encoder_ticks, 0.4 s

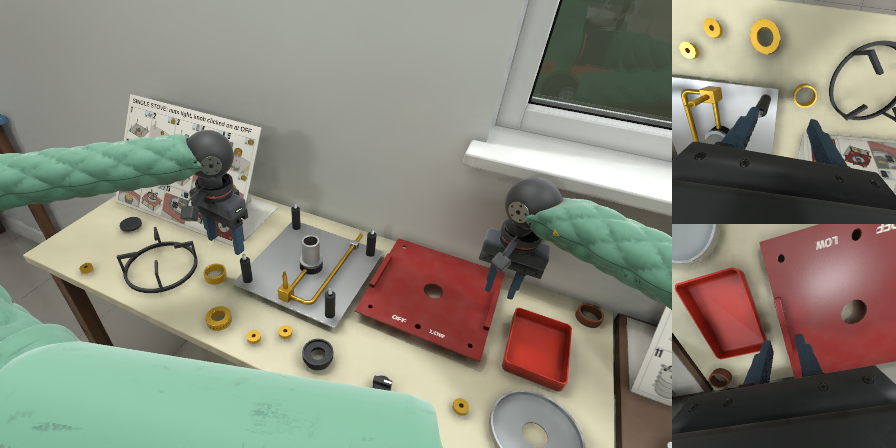R joints 100 24 -95 102 -82 87 -117, 729 49 101, 0 0 -100, -23 97 0, 32. L joints 54 105 -48 133 101 -90 38, 448 546 125, 0 0 -100, -11 99 0, 68. Torso joints 459. Base. Camera 68 -67 731, 60 49 -63, 64 -76 2
3181,2326,972,3206,1115,3039,722,32,2668,3238,1506,3562,3197,1028,2479,68,459,0,0,2048

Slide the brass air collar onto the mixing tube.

3181,2326,972,3203,1116,3040,721,32,2662,3296,1440,3546,3181,1092,2285,68,458,0,0,2047
